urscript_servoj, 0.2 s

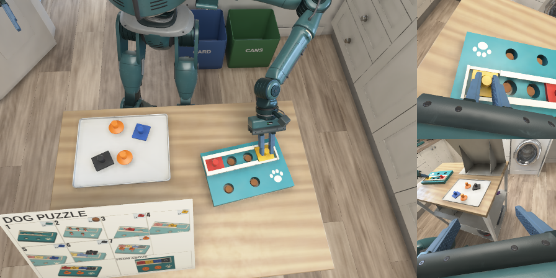R joints -32 42 74 131 -69 88 -31, 288 -392 243, 68 53 -51, 62 -79 0, 110. L joints 79 84 -100 111 -140 45 68, 492 456 60, 65 18 -74, 28 -96 1, 20. Torso joints 372. Base. Camera 833 237 876, -41 3 -91, -8 99 7
servoj([-0.5574, 0.7297, 1.2944, 2.2824, -1.2118, 1.5286, -0.5364]) # right
rq_move(0) # right
servoj([1.3821, 1.4718, -1.7518, 1.9390, -2.4472, 0.7921, 1.1805]) # left
rq_move(208) # left
set_torso([0.372])
set_base([0.000, 0.000, 0.0000])

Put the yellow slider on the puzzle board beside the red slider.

servoj([-0.5573, 0.7313, 1.2924, 2.2822, -1.2130, 1.5272, -0.5354]) # right
servoj([1.3532, 1.4685, -1.7583, 1.9611, -2.5615, 0.7807, 1.2780]) # left
rq_move(255) # left
